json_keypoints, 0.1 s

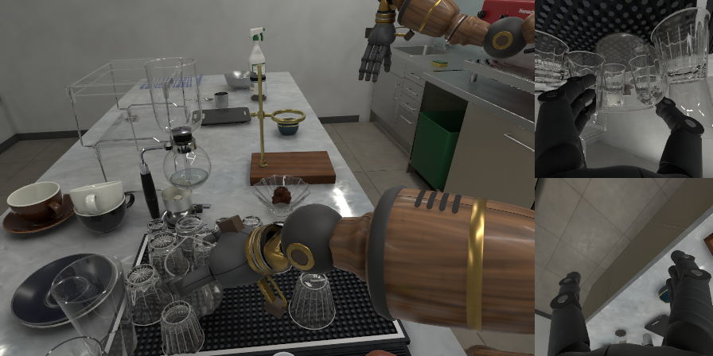R 699 -237 215, 0 0 -100, 0 100 0, 126, tips 0 -75 145, 23 74 147, 0 74 147, -23 74 147. L 581 639 93, 81 14 -57, -10 99 11, 84, tips 0 52 145, 23 -47 147, 0 -50 147, -23 -44 147. Camera 242 855 468, 57 -65 -50, -76 -65 -3
{"right": {"points": [699.1, -236.9, 334.6, 699.1, -310.1, 214.6, 699.0, -164.0, 214.5], "thumb": [0.0, -75.3, 145.1], "index": [23.0, 73.6, 146.7], "middle": [0.0, 73.6, 146.7], "ring": [-23.0, 73.6, 146.7]}, "left": {"points": [483.4, 622.9, 161.8, 575.7, 691.1, 99.0, 585.6, 587.9, 88.0], "thumb": [0.0, 52.1, 145.2], "index": [23.0, -46.9, 146.9], "middle": [0.0, -49.9, 147.0], "ring": [-23.0, -43.9, 147.0]}}

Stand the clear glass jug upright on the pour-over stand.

{"right": {"points": [699.2, -236.9, 334.5, 699.2, -310.0, 214.5, 699.1, -163.9, 214.4]}, "left": {"points": [483.5, 623.1, 161.6, 576.4, 684.4, 98.0, 585.0, 595.1, 88.5], "thumb": [0.0, 40.1, 145.2], "index": [23.0, -41.9, 147.0], "middle": [0.0, -42.8, 147.0], "ring": [-23.0, -39.9, 147.0]}}
